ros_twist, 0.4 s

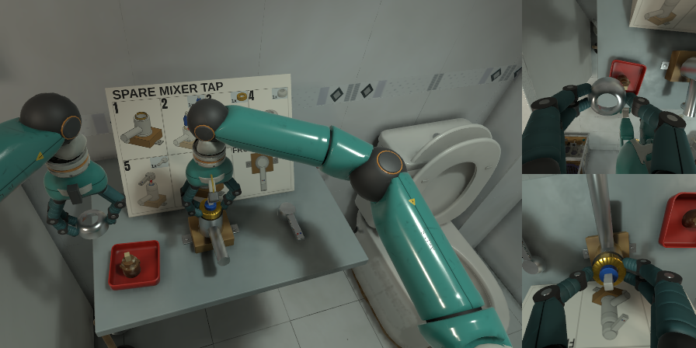R 559 31 951, 1 0 -100, 8 100 0, 38, tips 0 -29 145, 12 26 146, -12 26 146. L 535 254 1008, 0 0 -100, -2 -100 0, 45, tips 0 30 145, 12 -32 146, -12 -32 146. Camera 77 139 1583, 63 -28 -73, -32 -94 9

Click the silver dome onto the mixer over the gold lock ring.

right_twist: {linear: {x: 0.000, y: 0.000, z: 0.000}, angular: {x: 0.02, y: 0.00, z: -2.00}}
right_gripper: {position: 0.023}
right_thumb: {thumb_x: 0.000, thumb_y: -0.004, thumb_z: 0.003}
right_index: {index_x: 0.000, index_y: 0.004, index_z: 0.001}
right_middle: {middle_x: 0.000, middle_y: 0.000, middle_z: 0.003}
left_twist: {linear: {x: 0.000, y: 0.000, z: 0.000}, angular: {x: 0.00, y: 0.00, z: 0.00}}
left_gripper: {position: 0.030}
left_thumb: {thumb_x: 0.000, thumb_y: 0.000, thumb_z: 0.000}
left_index: {index_x: 0.000, index_y: 0.000, index_z: 0.000}
left_middle: {middle_x: 0.000, middle_y: 0.000, middle_z: 0.000}
